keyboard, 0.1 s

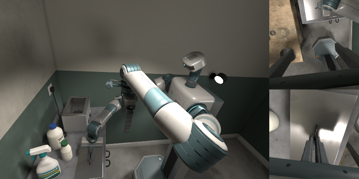R -197 883 535, -10 99 -11, 98 12 18, 7. L 9 468 492, 0 100 0, -19 0 98, 128. Camera 906, 6 50 86, 99 -12 0

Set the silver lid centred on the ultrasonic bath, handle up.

R> x7
